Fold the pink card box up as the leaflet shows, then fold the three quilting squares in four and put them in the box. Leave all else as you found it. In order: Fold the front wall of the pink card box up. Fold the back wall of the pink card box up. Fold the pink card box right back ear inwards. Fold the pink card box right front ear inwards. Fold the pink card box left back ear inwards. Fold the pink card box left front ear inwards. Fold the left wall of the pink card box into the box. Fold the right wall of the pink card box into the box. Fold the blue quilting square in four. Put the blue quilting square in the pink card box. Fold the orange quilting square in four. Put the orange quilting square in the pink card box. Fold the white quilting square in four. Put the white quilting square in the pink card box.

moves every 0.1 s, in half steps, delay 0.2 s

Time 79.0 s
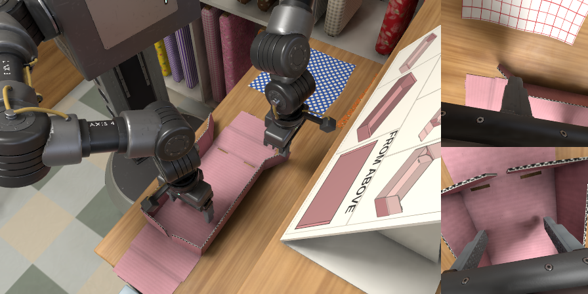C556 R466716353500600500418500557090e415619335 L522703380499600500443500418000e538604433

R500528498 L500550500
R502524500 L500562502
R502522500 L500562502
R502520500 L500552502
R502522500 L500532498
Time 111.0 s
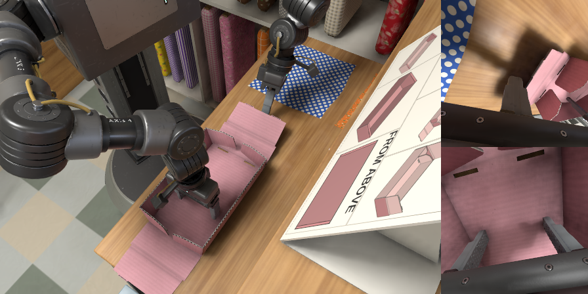C556 R469721357500600500418500557089e422618338 L512715419473588461471454416000e573624482

L503504496
hold
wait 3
L503500496
L503500494
hold
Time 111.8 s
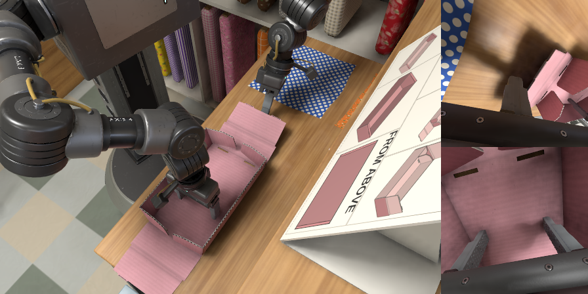C556 R469721357500600500418500557089e422619339 L512716419473588461471454416000e573625481

hold
hold
L499496494
L496488489
L490482484
L488480484
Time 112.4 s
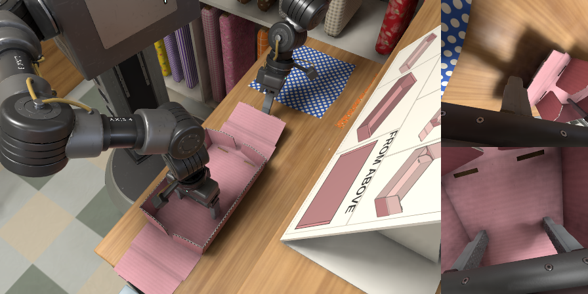C556 R469721357500600500418500557089e422619339 L512715418473588461471454416000e572624480

L487478482
L487476480e489470476
L487470476500502500500
L487468476498504500500
L486464472496506499500
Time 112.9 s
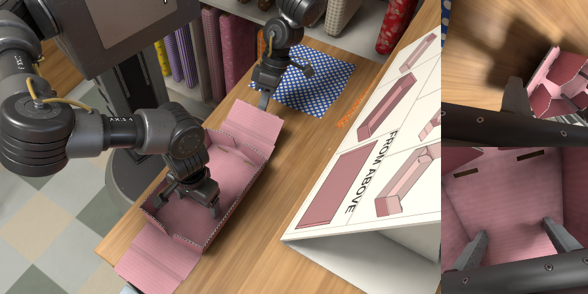C556 R469721357500600500418500557089e422618339 L508708414473588461470454416000e570618475

L484466471494508497500
L481468467494508497500
L479472464496508497500
L479476463496508499500
L479482464494510497510
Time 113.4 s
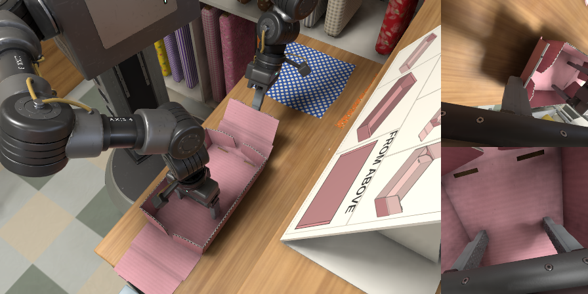C556 R469721357500600500418500557089e422618339 L504701408472587460465452420000e567612470

L480490469494510497500
L482492471497510495525
L484496473499508496500
L486498474499508496524e486488474
L489502478496508497500e485492478
